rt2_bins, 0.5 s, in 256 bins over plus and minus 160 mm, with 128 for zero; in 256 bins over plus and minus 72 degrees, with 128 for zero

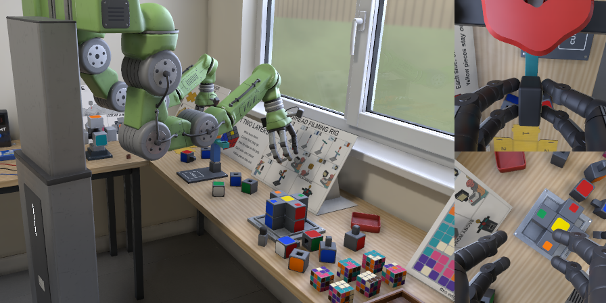R 552 -234 220, 15 -30 -94, -90 -44 0, 52, tips 18 -34 147, 18 34 146, -18 34 146, -18 -34 147. L 628 302 184, 2 0 -100, -99 15 -2, 23, tips 18 20 145, 18 -20 146, -18 -20 146, -18 19 146. Base. Camera -490 -1191 680, 61 73 -31, 78 -63 3

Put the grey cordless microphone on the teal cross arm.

0 128 128 128 128 128 128 149 128 128 128 128 128 128 128 128 128 128 128 128 110 164 159 131 124 128 193 128 130 129 128 125 129 128 125 128 128 132 128 128 128 128
